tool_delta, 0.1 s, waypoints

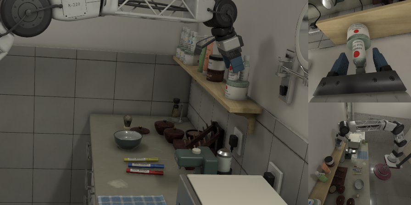R 298 267 1490, 42 91 7, -16 0 99, 65. Camera 713, 2 27 96, 100 -9 0

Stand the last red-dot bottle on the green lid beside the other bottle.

R500500500500500500505
